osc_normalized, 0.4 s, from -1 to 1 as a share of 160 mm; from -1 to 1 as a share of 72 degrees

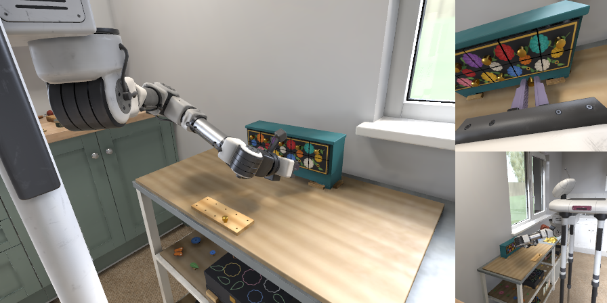R 717 -100 87, 92 0 -40, 0 -100 0, 13. Base. Camera 99 -490 427, 63 69 -36, 71 -70 -8

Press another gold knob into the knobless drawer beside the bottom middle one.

[0.059, 0.001, 0.021, -0.002, -0.036, -0.002, 1.00, 0.000, 0.000, 0.000]
